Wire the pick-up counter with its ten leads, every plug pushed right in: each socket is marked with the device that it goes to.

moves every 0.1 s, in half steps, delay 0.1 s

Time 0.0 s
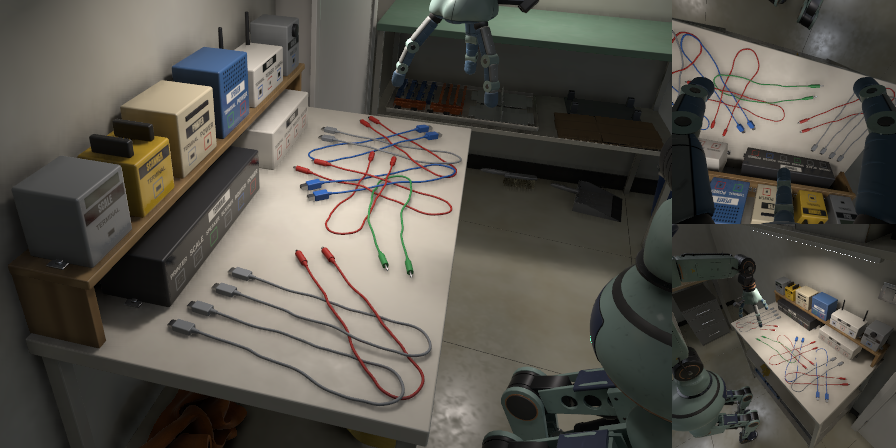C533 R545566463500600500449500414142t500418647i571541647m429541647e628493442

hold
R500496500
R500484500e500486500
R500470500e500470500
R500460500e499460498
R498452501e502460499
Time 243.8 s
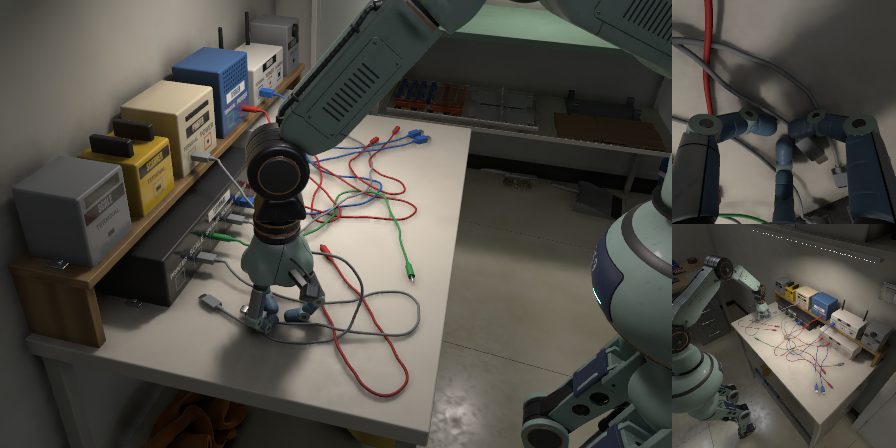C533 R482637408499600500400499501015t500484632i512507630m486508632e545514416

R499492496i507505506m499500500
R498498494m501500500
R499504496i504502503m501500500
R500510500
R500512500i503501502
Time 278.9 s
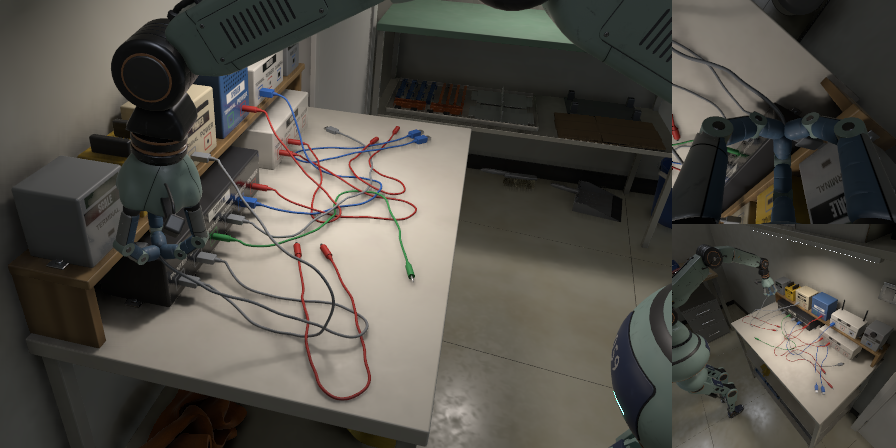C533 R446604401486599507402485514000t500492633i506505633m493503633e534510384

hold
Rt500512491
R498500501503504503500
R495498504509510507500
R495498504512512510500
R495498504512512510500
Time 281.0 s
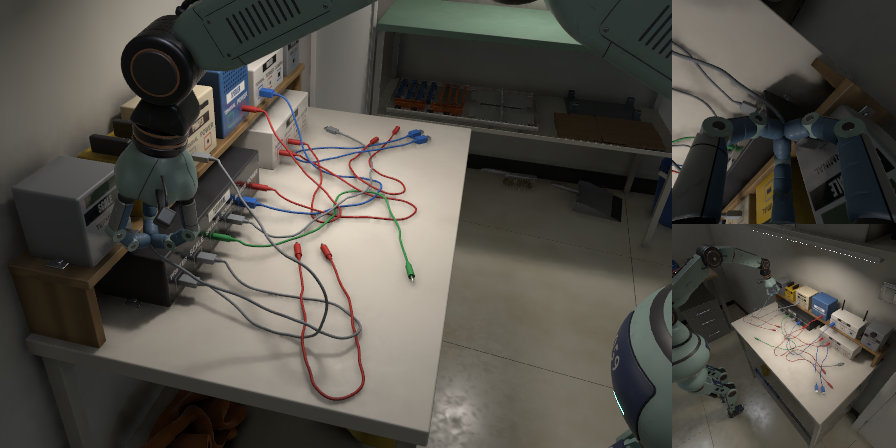C533 R442603405478597509405476520000t500492633i506505633m493502633e534509386

Rt500513489i484489484m518491484
R496500501t500516488i481488481m521490481
Rt500518485i479487477m524489477
Rt500520482i477485473m526487473
Rt500522479i474484467m529486467
R496498499t500523478i473483466m530485466
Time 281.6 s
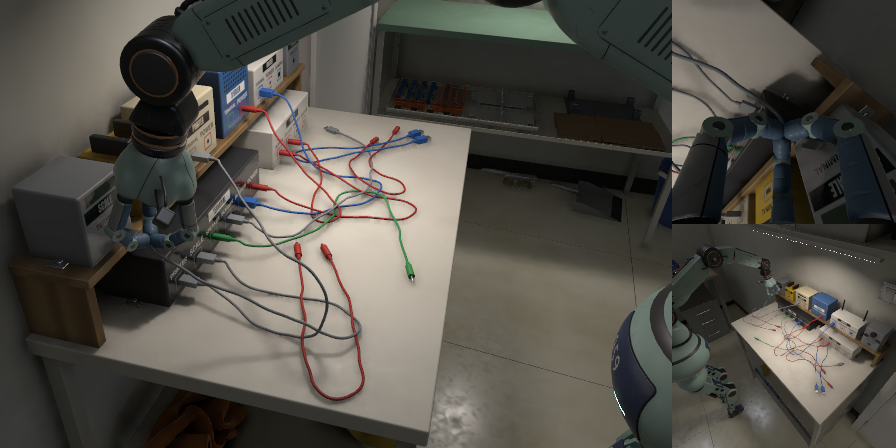C533 R442603406478597509405476520000t500493632i506504632m493502632e534510386

hold
R493498498
R489498500
R486500503m529486466
R486502503
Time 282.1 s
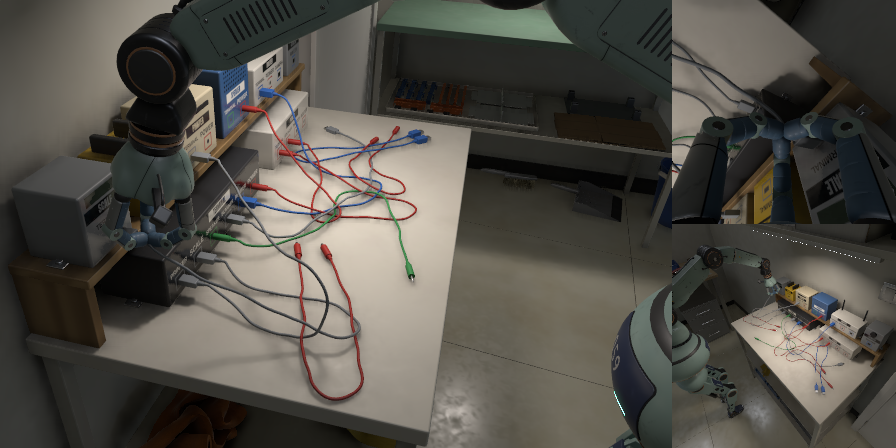C533 R441603405478597509405476520000t500492633i506504632m493501632e534511386

R484500504
R482500504
R481502505
R477502506
R477504506
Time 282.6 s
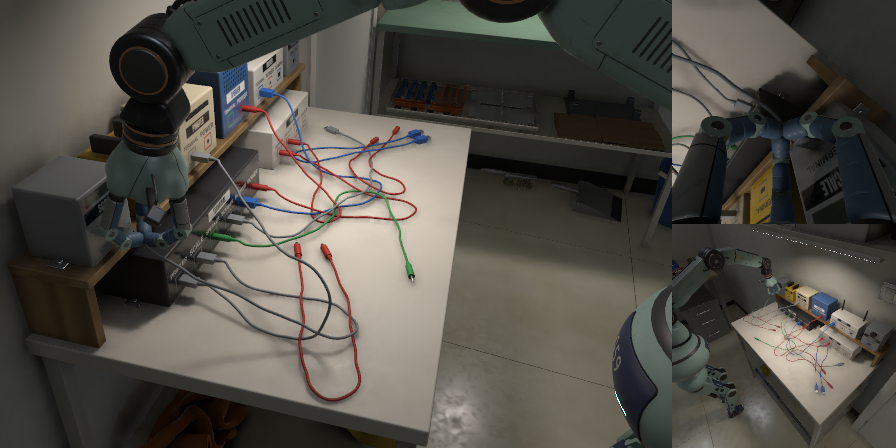C533 R439603406478597509405477520000t500491632i506502632m493500632e532514386

R479506506
R479502506
R481494505
R485496505t500525480i474487470m528489470
R491500505t500523483i476488474m526490474
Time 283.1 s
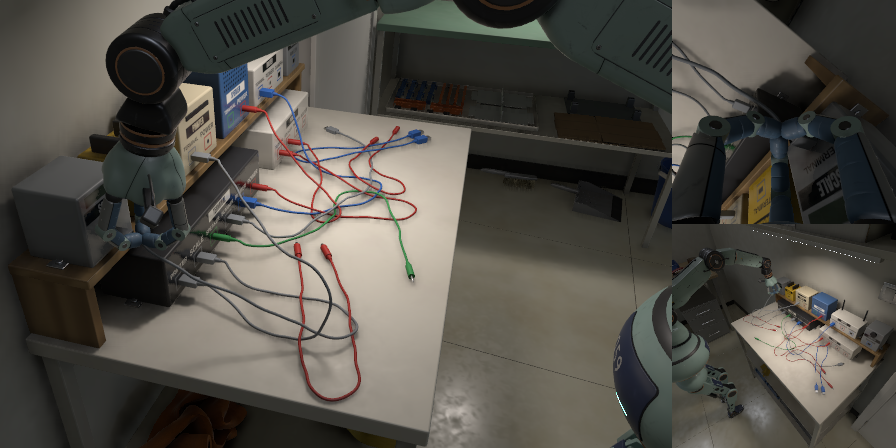C533 R439603405478597509405477520000t500490632i506501632m493499632e532513386

R498500505t500521485i478489477m524491477
R503500503t500521484i478489476m525491476
Rt500521483i477488474m525490474
Rt500521482i476487473m526489473
R499500503t500522481i476487472m526489472
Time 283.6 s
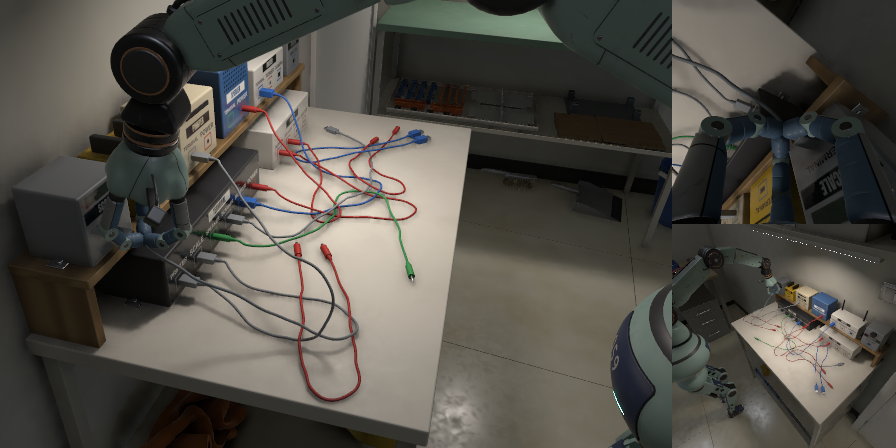C533 R439603405478597509405476520000t500491633i506503633m493500632e533511386

Ri475486472
Rm526488472
Rt500515487i482490481m519492481
Rt500501495i497499493m504501493
Rt500491499i509505499m492508499
Rt500489500i511507500m490509501
Rt500489502i511507502m489510503
Rt500495501i505504502m494505502
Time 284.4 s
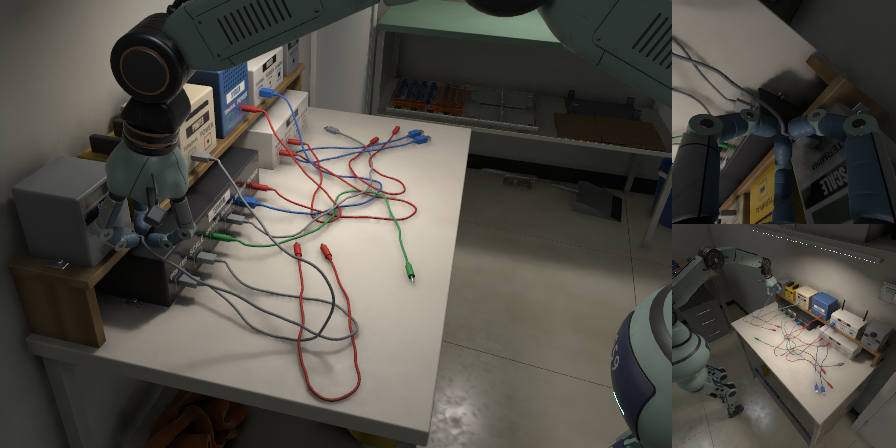C533 R439603406478597509405476520021t500481633i516509632m484509632e533511386

Rt500499500i501501501m499501501
Rt500501500m501499500
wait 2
R504492499
R512484498
R535478491
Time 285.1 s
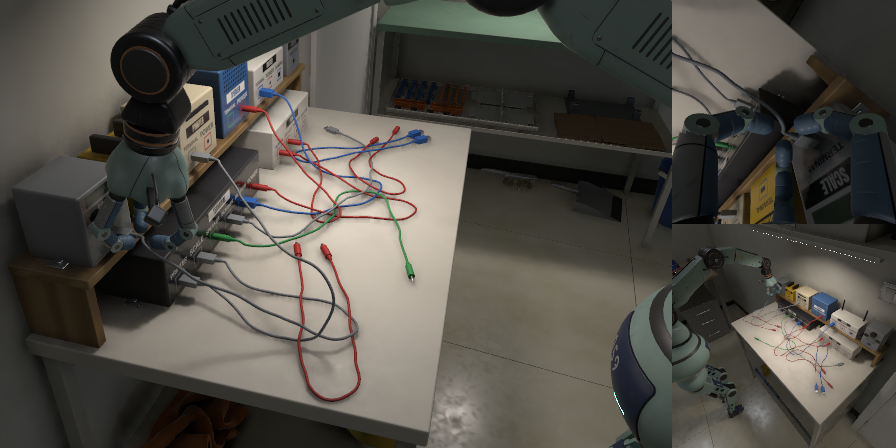C533 R440602405478597509405476520023t500481633i517510633m483510633e534509386

R558478485
R582478479
R587486477
R570492481
R543496489
